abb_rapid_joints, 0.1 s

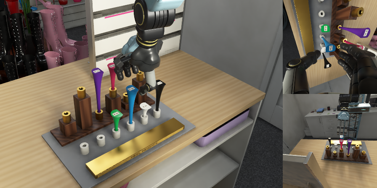R joints 4 27 -1 116 1 16 -13, 737 -62 229, 36 -4 -93, 93 13 35, 58, tips 0 -41 176, 30 40 178, 0 39 178, -30 40 178. Torso joints 666. Camera 34 353 736, 70 -44 -57, -51 -86 3
MoveAbsJ [4.2,27.4,-1.1,115.7,0.8,15.7,-13.2], vmax, fine, tool0;
g_MoveTo 57.7;
Set_thumb [0.0,-41.5,175.7];
Set_index [30.3,39.7,177.8];
Set_middle [0.0,39.5,178.3];
Set_ring [-30.3,39.6,177.8];
Set_torso [666.5];

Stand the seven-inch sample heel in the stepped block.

MoveAbsJ [4.2,28.4,-1.1,115.2,0.8,15.3,-13.1], vmax, fine, tool0;
g_MoveTo 58.1;
Set_thumb [0.0,-41.4,175.7];
Set_index [30.3,39.8,177.8];
Set_middle [0.0,39.8,178.3];
Set_ring [-30.3,40.0,178.5];
